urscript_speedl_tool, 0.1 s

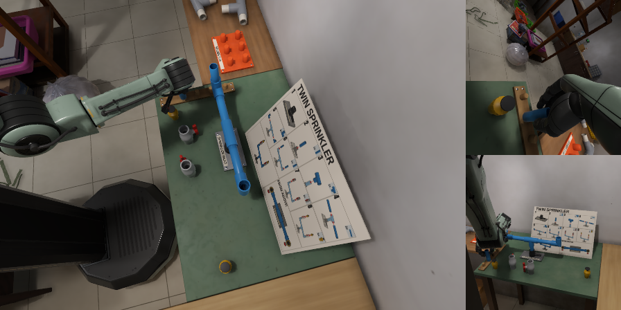R -211 746 538, 21 94 26, -78 0 62, 21, tips 19 35 149, 31 75 150, 8 75 150, -13 48 80. Base. Camera 821, -2 94 35, 100 2 0

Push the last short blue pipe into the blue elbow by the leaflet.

speedl(in_tool([0.000, 0.000, 0.000, 0.00, 0.00, 0.00]), a=5)
rq_move(247)
set_thumb([0.000, 0.044, -0.013])
set_index([0.000, -0.020, -0.013])
set_middle([0.000, -0.015, -0.011])
set_ring([0.000, 0.000, -0.011])
set_base([0.000, 0.000, 0.00])
